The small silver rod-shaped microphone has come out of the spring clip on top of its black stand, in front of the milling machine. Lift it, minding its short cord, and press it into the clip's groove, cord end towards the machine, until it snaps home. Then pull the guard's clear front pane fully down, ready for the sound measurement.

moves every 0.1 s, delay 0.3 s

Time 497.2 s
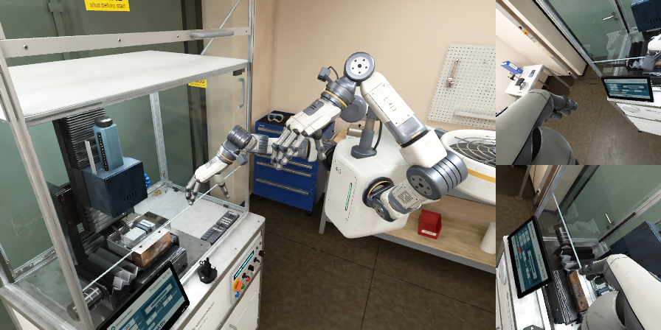C528 R470634450500600500404500473096t515488623i521606624m504606625r487607622l472604602e512615516 L530575402501600500596500527096t515512623i521394624m504394625r487393622l472396602e593571377

hold
Rm500498500
Ri498500500m500481499r500489501l500498501
Ri496500500m500456485r500458494l502476507
Ri495500500m502445462r502437467l506446496
Rm502459456r503450448l507439468
Ri498500500m502483469l505462455
Rl501489465
Rm500499494l500500486
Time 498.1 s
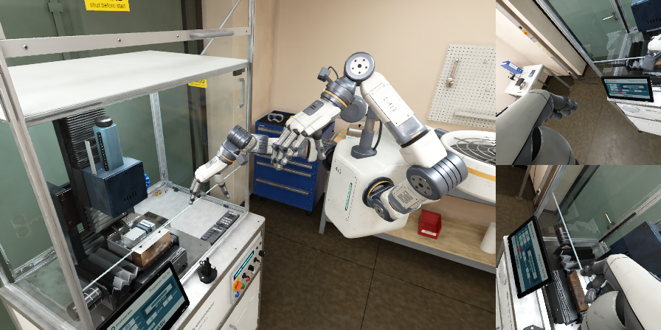C528 R470634450500600500404500473073t515488623i516605624m505547591r489543590l477549597e512615516 L530575402501600500596499527096t515512623i521394624m504394625r487393622l472396602e593571377

Rt500501500i500499500m500500496r500501495l500501494
R506508500t500512501i500489501
R515521499t500514501i500488501
R521530498t500515501i500485501r500500499
R522532498t500513500i500486500
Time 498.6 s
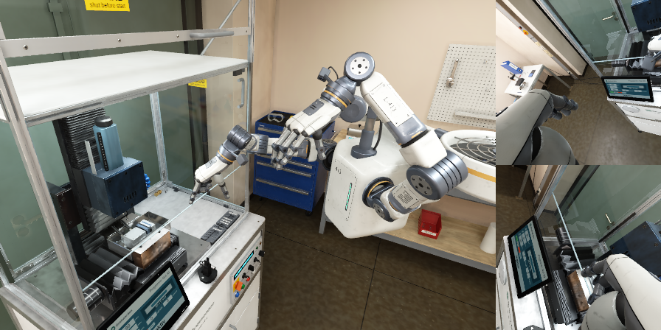C528 R471635450499600500404499473066t515491624i516601625m506544575r490540567l478539561e512616516 L530575402501600500596499527096t515512623i521394624m504394625r487393622l472396602e593571377

R516523499t500513500i500487500
R507511500t500513500i500488500
Rt500511500i500488500
R500500500t500509500i500488500
Rt500509500i500495500
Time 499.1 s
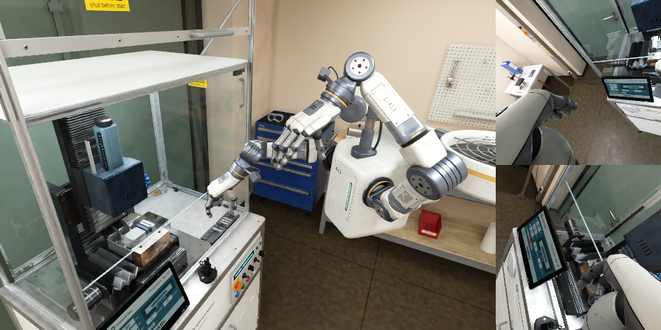C528 R480648449499600500404499473033t515514624i516579625m506544575r490540566l478539560e512623520 L530575402501600500596499527096t515512623i521394624m504394625r487393622l472396602e593571377

Rt500507500i500495500
Rt500503500i499497500
R501501499499500499500i500498500
R504505499499500496500t501509498i501491498m500500498r500500498l500501498
R507510499498500493500t500502499i500497499m500500499r500500499l500500499
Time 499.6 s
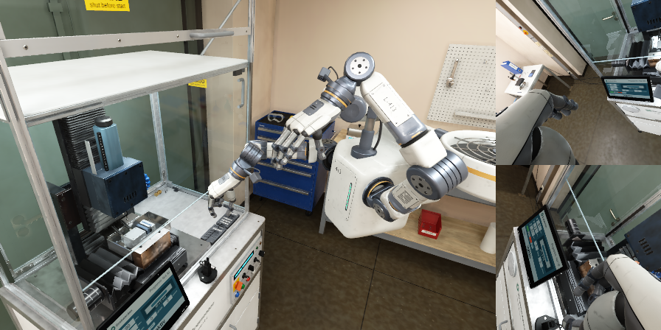C528 R480648449499600500404499473015t515526625i516568625m506544574r490540566l478539560e512623520 L530575402501600500596499527096t515512623i521394624m504394625r487393622l472396602e593571377

R510514498496501490500t500507498i500493498m500500498r500500498l501500499
R513518497495502487500t499497501i499504501m500500501r500500501l501500501e501507505
R517520497494502484500e501506505
R521522497494503481500l500500501e502511506
R525523496493504478500e503513508
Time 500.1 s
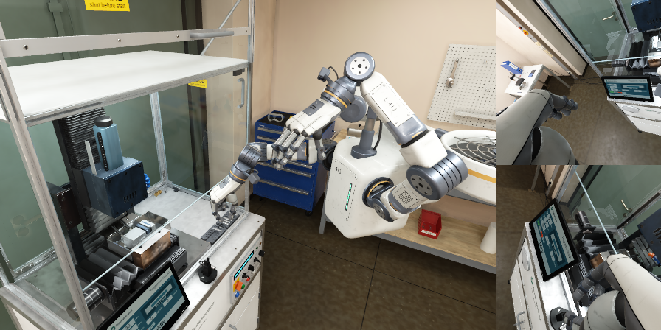C528 R485653448514599494404512474006t515531623i516561624m506544573r490540565l479539559e512626521 L530575402501600500596499527096t515512623i521394624m504394625r487393622l472396602e593571377

R528522496492505475500t500499500e503512508
R531520496492507473500e504514510
R534518495491509470500e505516510
R536514495491511467500e506517511
R535508495492512464500e507517512
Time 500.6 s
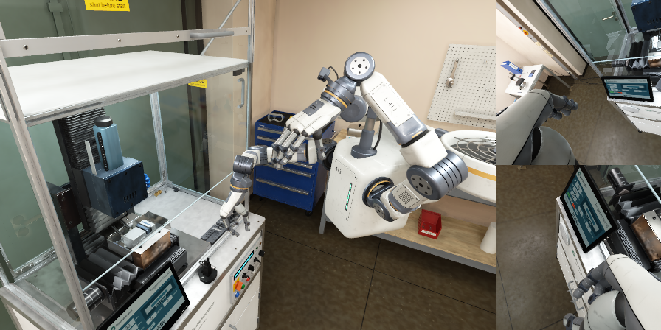C528 R500665445552582477415547478012t515528624i515566625m506544574r490540566l479539560e514632525 L530575402501600500596500527096t515512623i521394624m504394625r487393622l472396602e593571377

R533503495492514462500e507515512
R530498495493516459500e509516513
R525493496494517457500e510518513
R518489496496519456500e511517514
R510487497497520454500e512516514
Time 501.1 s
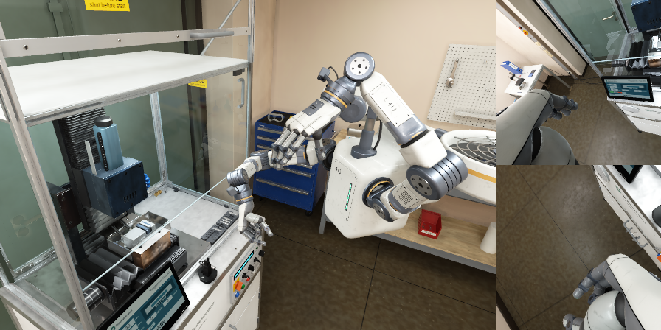C528 R520666441582528450458589482012t515527624i515566625m506544574r490540566l479539560e518641531 L530575402501600500596499527096t515512623i521394624m504394625r487393622l472396602e593571377

R501486498498520453500e513515514
R493487500499520451500e514515514
R484490502500520450500e514514514
R477495505501519450500e515512515
R471501509502519450500e516511515
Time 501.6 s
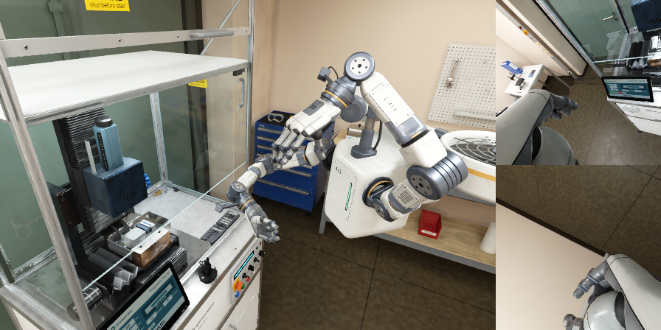C528 R522657438551461423535591477012t515527624i515566625m506544574r490540566l479539560e525650539 L530575402501600500596500527096t515512623i521394624m504394625r487393622l472396602e593571377

R466507512502519450500e516510515
R464514515502518451500e516509514
R464521519501517451500e516508514
R465526522501517453500e516506514
R469532524501516455500e515505513
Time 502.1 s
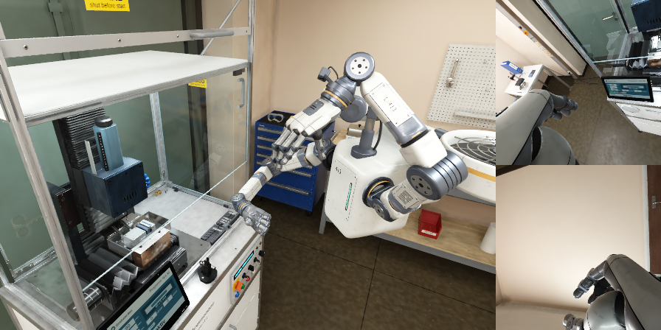C528 R503658443475450417584532456012t515527624i515566625m506544574r490540566l479539560e533656547 L530575402501600500596499527096t515512623i521394624m504394625r487393622l472396602e593571377

R472536527500515456500e515503512
R476539529499515459500e514503511
R480539529498515462500e513502510
R486539528498513465500e512501510
R490537528498512468500e511500509
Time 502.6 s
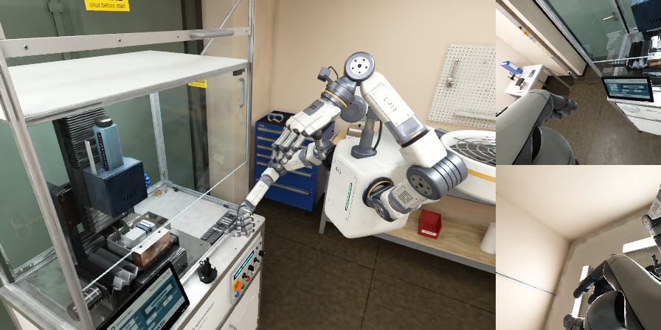C528 R485677458426494433565464433012t515527624i515566625m506544574r490540566l479539560e541658554 L530575402501600500596500527096t515512623i521394624m504394625r487393622l472396602e593571377

R493534526498512471500e510500508
R496531524498511474500e509500507
R499527521498509478500e507499506
R500523518498508482500
R501519515499507485500
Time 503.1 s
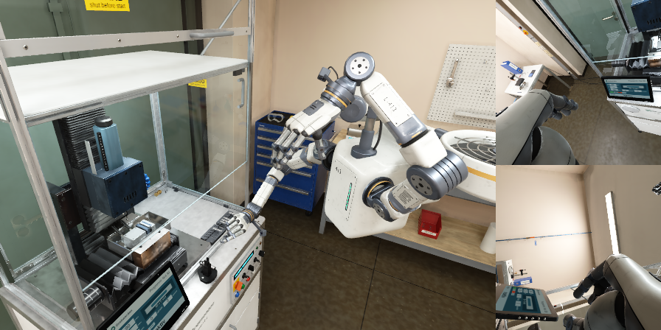C528 R480699473422537449517435426012t515527624i515566625m506544574r490540566l479539560e547658558 L530575402501600500596499527096t515512623i521394624m504394625r487393622l472396602e593571377

R501514512499505489500
R501509508499503493500
R500505504500502497500
R500502501
hold
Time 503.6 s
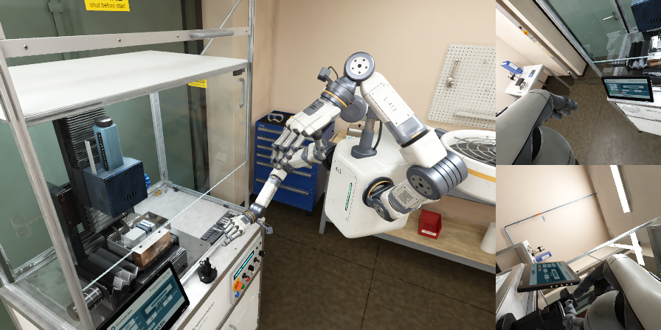C528 R480708481429554456492431428012t515527624i515566625m506544574r490540566l479539560e549658560 L530575402501600500596500527096t515512623i521394624m504394625r487393622l472396602e593571377

hold
hold
R500503500e499502500 L500503500e500504500
R500511500e499510500 L500511500e500511500
R500518500e499518500 L500519500e500518500
R500521500e500521500 L500522500e500521500
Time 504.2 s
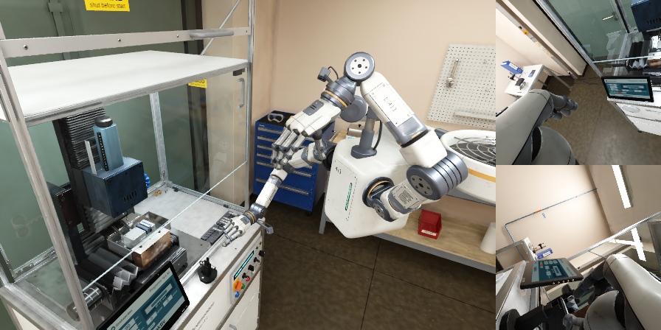C528 R480710481429555457491431428012t515527624i515566625m506544574r490540566l479539560e549658560 L530575402501600500596500527096t515512623i521394624m504394625r487393622l472396602e593572377

R500520500e500520500 L500520500e500521500
R500516500e500516501 L500515500e499516501
Re500508501 L500507500e500508501
hold
hold
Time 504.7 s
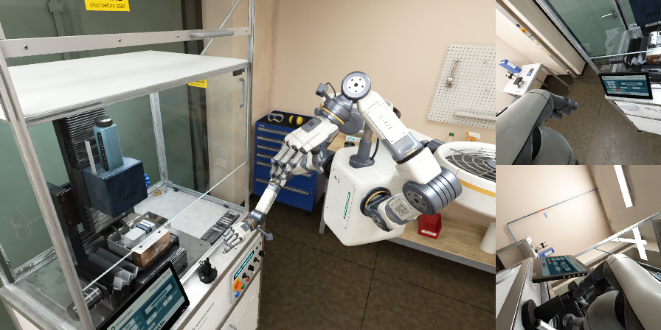C528 R481720481429555457491431428012t515527624i515566625m506544574r490540566l479539560e549668560 L530585402501600500596499527096t515512623i521394624m504394625r487393622l472396602e593582377

hold
hold
R489505501
R478509502
R473511502500501500500
R474512501
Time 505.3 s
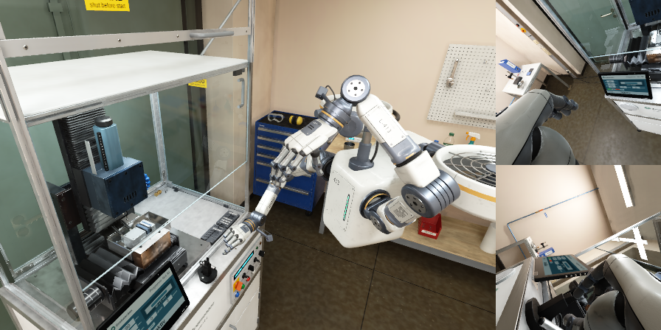C528 R480720481429555457491431428012t515527624i515566625m506544574r490540566l479539560e548669559 L530586402501600500596500527096t515512623i521394624m504394625r487393622l472396602e593582377

R476512499
R478511496
R481511494
R485510493
R489509493
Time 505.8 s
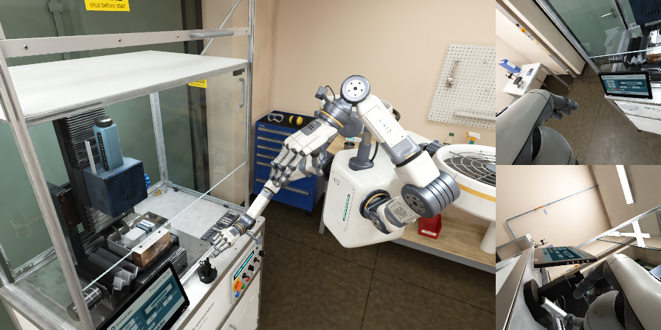C528 R466726482428555457491431428012t515527624i515566625m506544574r490540566l479539560e541673549 L530586402501600500596500527096t515512623i521394624m504394625r487393622l472396602e593582377

R492507494
R496504497
hold
hold
hold
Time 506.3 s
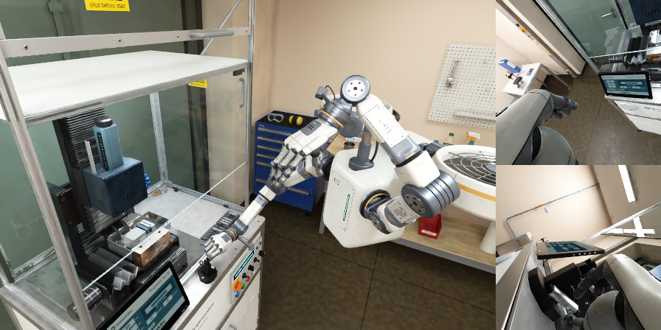C528 R460731478428555457491431428012t515527624i515566625m506544574r490540566l479539560e537676540 L530586402501600500596500527096t515512623i521394624m504394625r487393622l472396602e593582377

R499501500t500504500i500497500
R498502500t500505500i500496500
Rt500505500i500495500
Rt500504500i500494500
Rt500504500i500494500
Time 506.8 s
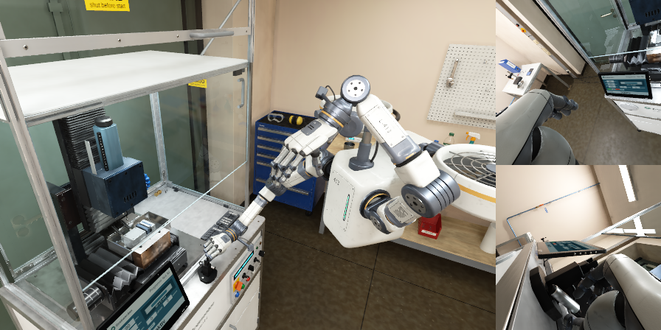C528 R460731478428555457491431428010t515529624i515565626m506544574r490540566l479539560e537676540 L530586402501600500596500527096t515512623i521394624m504394625r487393622l472396602e593582377

Rt500504500i501494500
Rt501503499i501495498
R500499500t501512496i502486495m500500498r500500498l500500498
R500493500498501497500t502522491i504478490m500500497r500500497
R500486501497501492500t503525490i505476489m500500497l501500497
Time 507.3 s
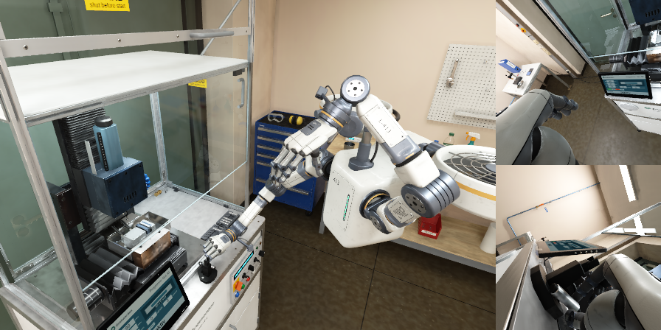C528 R459731479428555457490431428003t515534625i516559626m506544574r490540566l479539560e537676540 L530586402501600500596499527096t515512623i521394624m504394625r487393622l472396602e593582377

R500483501496502488500t503525490m500500497r500500497
R500483499495504486500i505476489m500500497r500500497l501501497
R501485498494505485500m500500497r500500497
R501486498494504485500m500500497r500500497l500500498
R501487499494504485500m500500497r500500497l500500498
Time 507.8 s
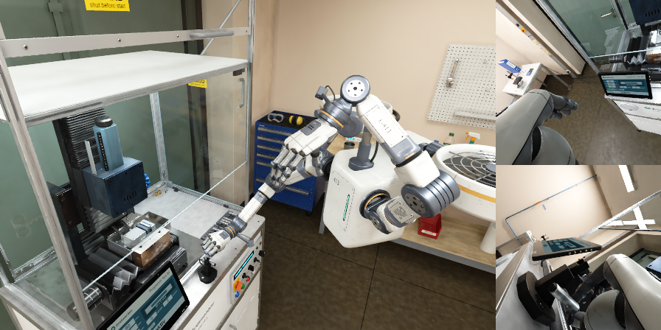C528 R459726479435562456479430432001t515535624i516557625m506544570r490540562l479539556e537671547 L530586402501600500596499527096t515512623i521394624m504394625r487393622l472396602e593582377

R500487498494505485500
R500487497494505485500m500500497r500501498l500501498
R500487496494505486500
R498487493494505487500
R497489490495504489500m500501498r499501499l500501499
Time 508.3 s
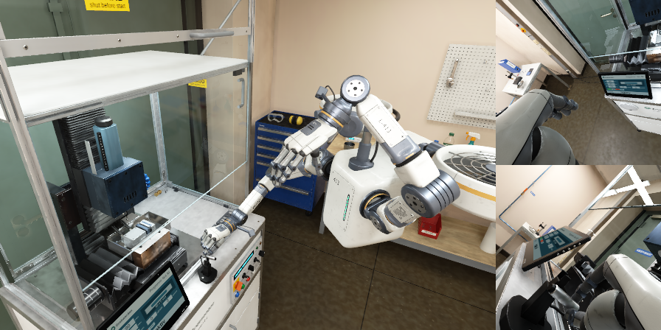C528 R460719478450573454454432443001t515535624i516557625m506544566r491540558l479540553e537667552 L530586402501600500596499527096t515512623i521394624m504394625r487393622l472396602e593582377

R495492488496503493500
R494497489498502497500
R496500492499501499500r500501499
hold
hold
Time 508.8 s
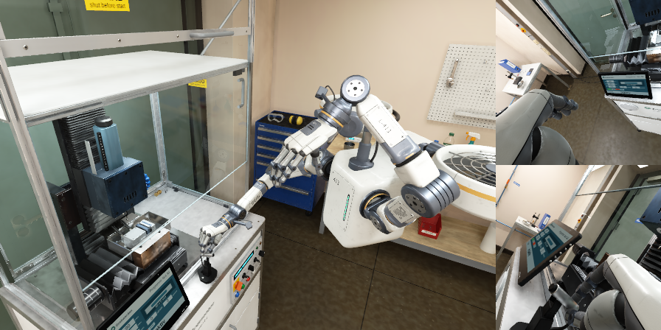C528 R459714473461577450437438453001t515535624i516557625m506545563r490542557l478542551e537668550 L530586402501600500596499527096t515512623i521394624m504394625r487393622l472396602e593582377

hold
hold
hold
R499501499498500495500
R497503500495500491500
R496505501
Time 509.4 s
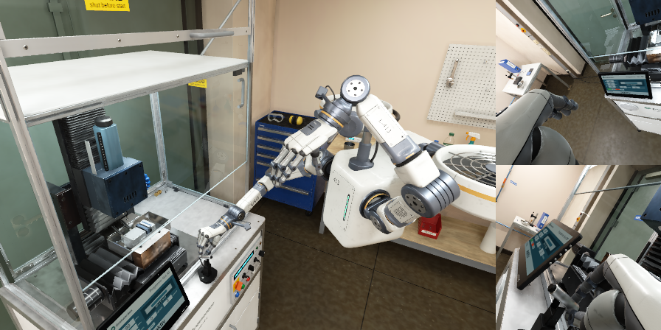C528 R458714472461577450437438454001t515535624i516557625m506545563r490542556l478542551e537668549 L530586402501600500596499527096t515512623i521394624m504394625r487393622l472396602e593582377

R499506501499500498500
R502507500500500499500
R501506500
R501505499
hold
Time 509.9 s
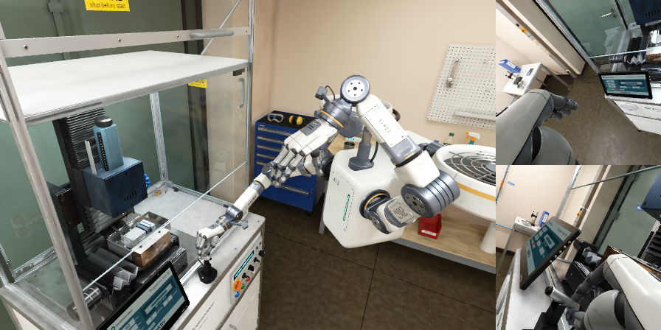C528 R458717472467578446432441457001t514535624i516557625m506545563r490542556l478542551e532664548 L530586402501600500596500527096t515512623i521394624m504394625r487393622l472396602e593582377

R500501500
hold
hold
R500501500499501499500
R500501500500501497500t507525490
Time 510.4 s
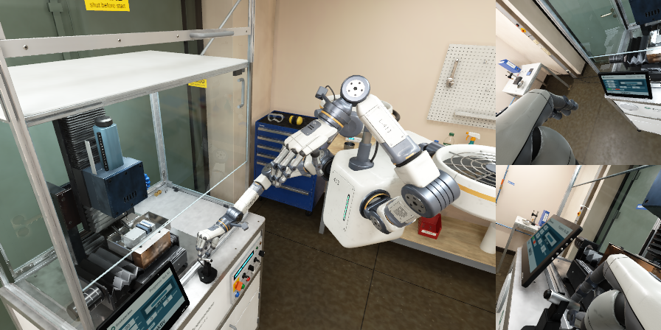C528 R458718471468578446432441456001t513535624i516557625m506545563r490542556l478542551e532665548 L530586402501600500596500527096t515512623i521394624m504394625r487393622l472396602e593582377

R500501499503500496500
R500499499506498496500
R500499498508497496500
R499499498508497495500
R499500498508497495500
R499500499508497495500
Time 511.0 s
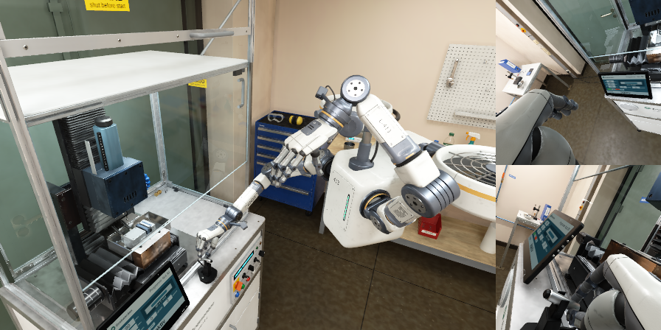C528 R458718471472582450429448453001t514535624i516557625m506545563r490542556l478542551e530661548 L530586402501600500596500527096t515512623i521394624m504394625r487393622l472396602e593582377

R500500498508497495500
R499499499508497496500
R499499500505498498500
R499500500502500499500
hold
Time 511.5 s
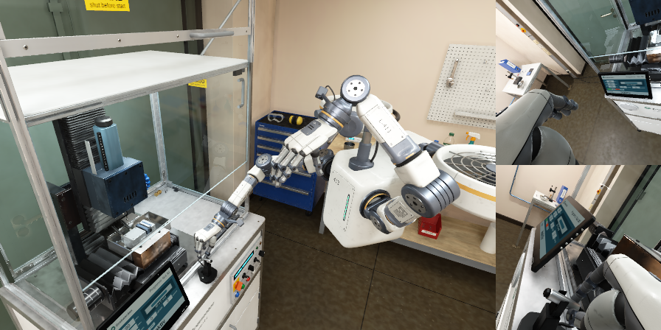C528 R458718471483591462428462442001t514535624i516557625m506545563r490542556l478542551e522649544 L530586402501600500596500527096t515512623i521394624m504394625r487393622l472396602e593582377

hold
R500501500
hold
Rt502504498i501495498
Rt500489500i500505500
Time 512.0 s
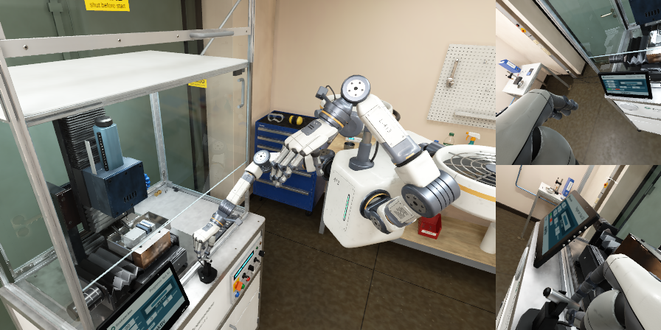C528 R458718471484592465428465440001t514535624i516557625m506545563r490542556l478542551e521647543 L530586402501600500596500527096t515512623i521394624m504394625r487393622l472396602e593582377

Ri499505500
Rt500487500i499505500
Rt499494500i499505500
R500500500t499500500i501505500
Rt500503500i502505500
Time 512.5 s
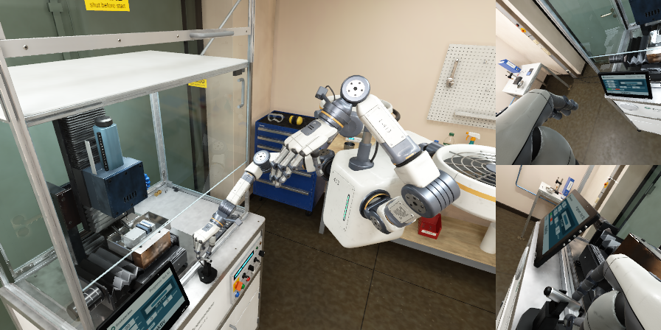C528 R458718471484592465428465440014t514524624i515562625m506545563r490542556l478542551e521648543 L530586402501600500596499527096t515512623i521394624m504394625r487393622l472396602e593582377

Ri503506500
Ri503505500
Ri503503500
hold
Ri502500500
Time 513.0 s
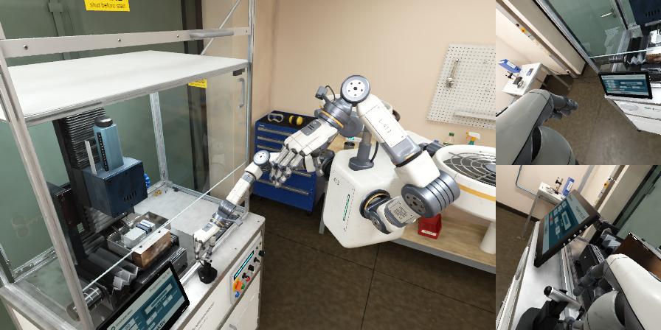C528 R458718471484592465428465440018t514525624i518570625m506545563r490542556l478542551e521648543 L530586402501600500596499527096t515512623i521394624m504394625r487393622l472396602e593582377

hold
R501500498t501490500i495506500m500499508r500498507l501498506
R506499494499500501500t501480500i495518500
R507496497499501503500i495517500m500500507
R502491505500503505500m500500505r500500502e522529516
R501490507500503505500t500496500r500500502l500500502e520525513
R502491505500503505500r500500502e518521509
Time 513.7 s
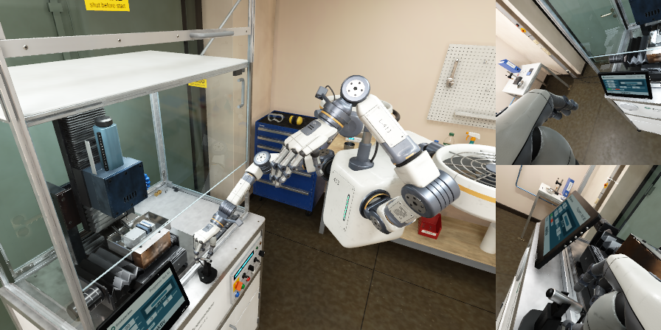C528 R459718469483592464428464441037t515511624i516583625m506544570r490540562l479540556e525653546 L530586402501600500596499527096t515512623i521394624m504394625r487393622l472396602e593582377

R504487501499505507500r500500502l500500502e520522507
R509480497499506509500r500500502e525527506
R512473495499507511500e527529503
R515466492499509514500e528530498
R517461489499510516500
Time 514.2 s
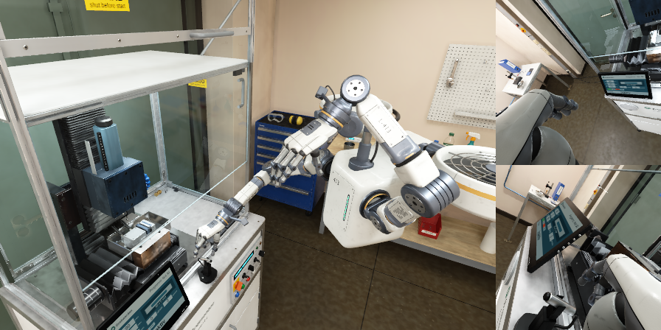C528 R461712472471589466428456446047t515504624i515589625m506544574r490540565l479539559e536667551 L530586402501600500596499527096t515512623i521394624m504394625r487393622l472396602e593582377

R517457488499510516500
R517454488498510516500
R514452490498509515500
R512449492499508514500
R509448493500508512500
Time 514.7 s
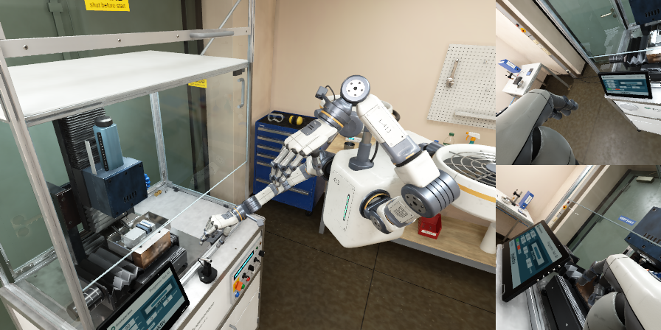C528 R468691467443578472434437458047t515504624i515589625m506544574r490540566l479539559e549681546 L530586402501600500596499527096t515512623i521394624m504394625r487393622l472396602e593582377

R507448495500507511500e487502481
R505449496500506511500e482498482
R504448498499506510500e480496480
R502448499499506509500e478493479
R501446500500505509500e475488478
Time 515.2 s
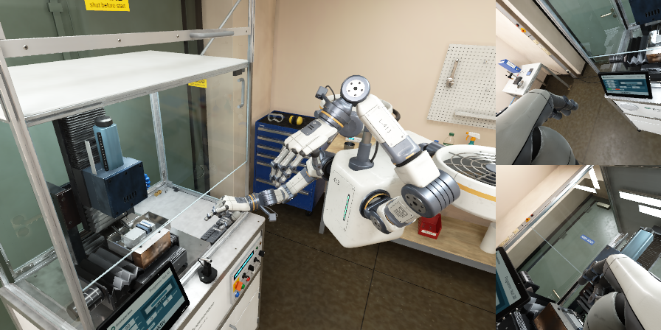C528 R473663464423561481446422468047t515504624i515589625m506544574r490540566l479539559e545685536 L530586402501600500596499527096t515512623i521394624m504394625r487393622l472396602e593582377

R501448500500505509500e474486478
R500448500499505509500e474483477
R500448501499505508500e475479477
R501448502500505508500e476476478
R501447503500505509500e477473480
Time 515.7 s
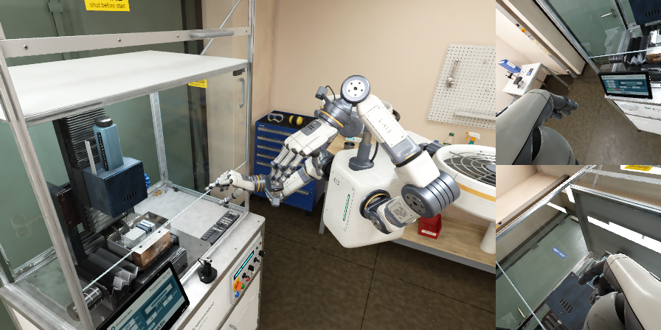C528 R474634464412547489457414474047t515504624i515589625m506544574r490540566l479539559e532678524 L530586402501600500596499527096t515512623i521394624m504394625r487393622l472396602e593582377

R501448504500505508500e479471482
R501448506499505508500e481469484
R502449507499505508500e483469487
R502449509500505509500e486468490
R502450510500505508500e488467492
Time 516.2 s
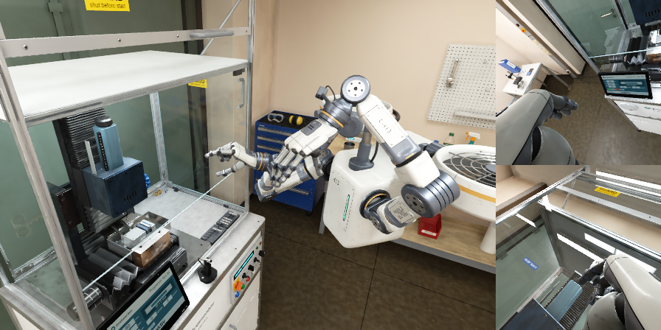C528 R474605466406533498468408478047t515504624i515589625m506544574r490540566l479539559e519663514 L530586402501600500596500527096t515512623i521394624m504394625r487393622l472396602e593582377

R503450512499504508500e490467494
R504450514499504508500e492466496
R504450516499504508500e494467498
R504450518500504508500e496467500
R504451519500505508500e497467503
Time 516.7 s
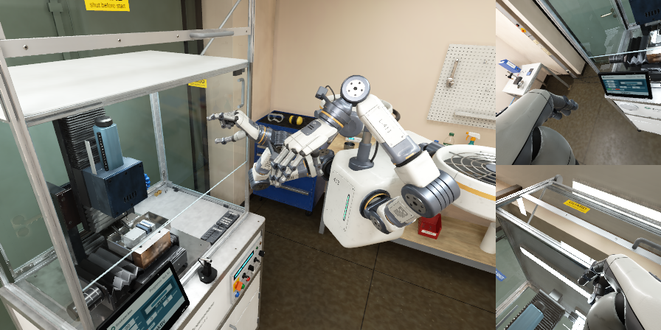C528 R476577472402519506480404482047t515504624i515589625m506544574r490540566l479539559e513645510 L530586402501600500596499527096t515512623i521394624m504394625r487393622l472396602e593582377

R504453519499505507500
R504453520499504507500
R505452520500504507500
R505452520500504507500
R504453520499504508500
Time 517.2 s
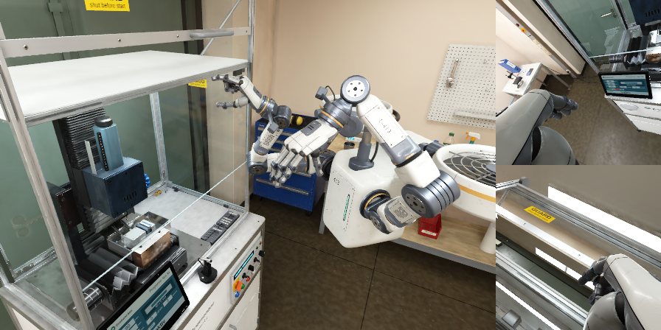C528 R478550482401507515491402484047t515504624i515589625m506544574r490540566l479539559e512627510 L530586402501600500596499527096t515512623i521394624m504394625r487393622l472396602e593582377

R504452520499504508500
R504454519500504507500
R503470512500503505500
R502489504
hold
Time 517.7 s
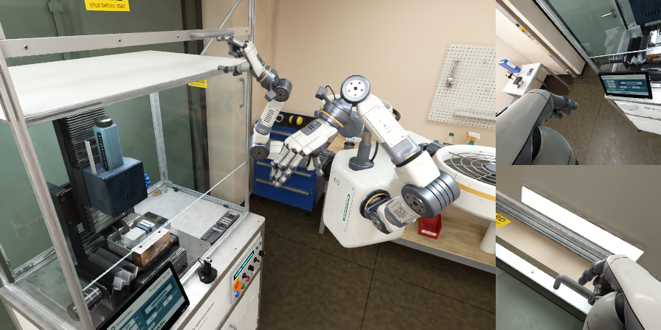C528 R481523494403494522502401485047t515504624i515589625m506544574r490540566l479539559e515610512 L530586402501600500596499527096t515512623i521394624m504394625r487393622l472396602e593582377

hold
hold
hold
Rt503502501i500502500m500499501
Rt524515501i502512498m499501515r500500502l500499501
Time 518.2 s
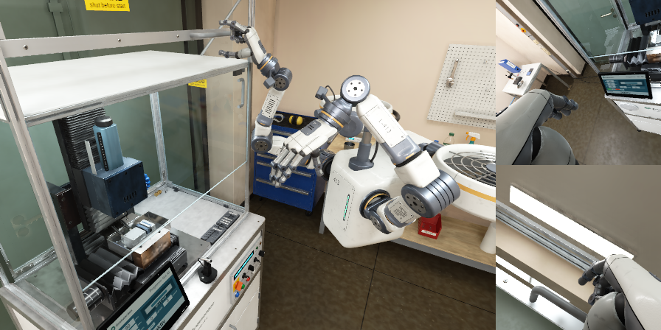C528 R481518496403491524505401485047t515504624i515589625m506544574r490540566l479539559e515608512 L530586402501600500596499527096t515512623i521394624m504394625r487393622l472396602e593582377

Rt549539491i505534489m498524543r499506531l500499513
Rt553562472i507540482m497576546r494545554l493518538
Rt527574456i509533480m499605510r495590536l483558540
Rt492565457i507519486m500583483r495593501l480579512
Ri504509492r495559478l486563487
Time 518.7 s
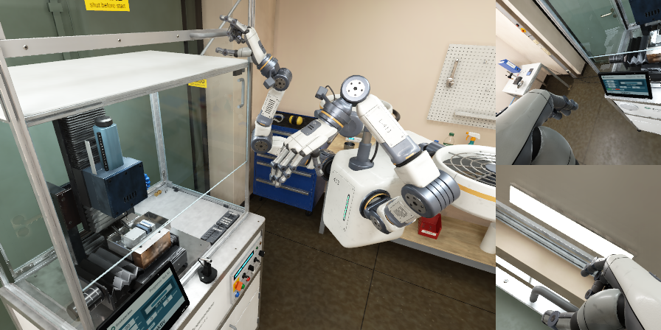C528 R481518496403491524505401485041t564540616i519621616m504570620r489548601l479540577e515608512 L530586402501600500596499527096t515512623i521394624m504394625r487393622l472396602e593582377

Rt488513492i501504496m501505496r498515490l496521490
Rt497501500i499487508m500493506r499499501l500504497
Rt502497503i498464510m500467516r501481511l502492505
Rt503495504i498452505m500447510r503460510l505477508
Rt504494504i498460495m501450500r503450501l507462503
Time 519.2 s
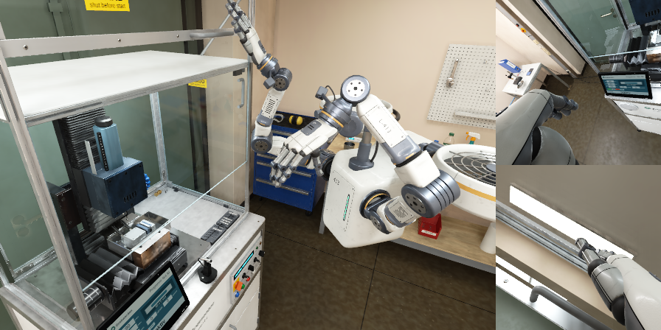C528 R481518496403491524505401485025t560602574i526636605m504648607r483638604l459616592e515608512 L530586402501600500596499527096t515512623i521394624m504394625r487393622l472396602e593582377

Ri499477492m501467491r502461493l507463495
Rm500486493r501482494l504479493
Rt501499501r500494497
Rr500498498l501497498
R495500503
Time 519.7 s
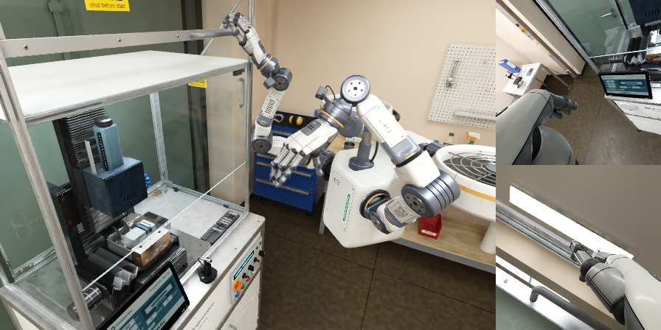C528 R481518496403491524505401485000t563596579i523581606m505585612r487581608l468572593e515608512 L530586402501600500596499527096t515512623i521394624m504394625r487393622l472396602e593582377

R486501509
R478501514e499505513
R476501516
R477503516
R479506514
